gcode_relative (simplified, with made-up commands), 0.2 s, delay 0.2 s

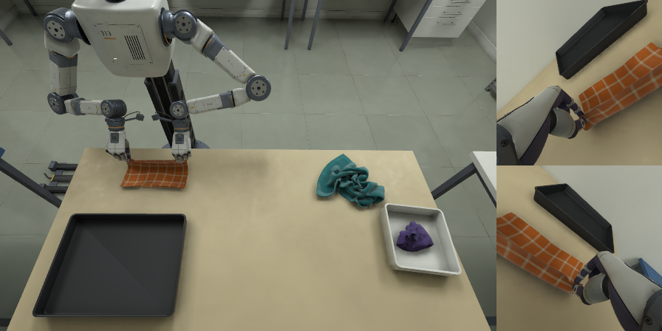R 382 -66 71, 5 0 -100, 100 -2 5, 0, tips 15 39 123, 16 54 124, 7 45 63, -10 43 56, -22 42 51. L 383 167 71, 5 0 -100, -100 1 -5, 0, tips 15 -40 123, 16 -55 124, 7 -45 62, -10 -43 56, -22 -42 51. Base. Camera 1000 444 992, -54 1 -84, 0 100 2

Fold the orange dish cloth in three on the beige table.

T1 G91 G1 X26.0 Y-2.2 Z-8.5 A-0.3 B-1.5 C0.0 S0.0
T2 G91 G1 X26.6 Y-0.8 Z-8.9 A0.0 B-1.5 C0.0 S0.0
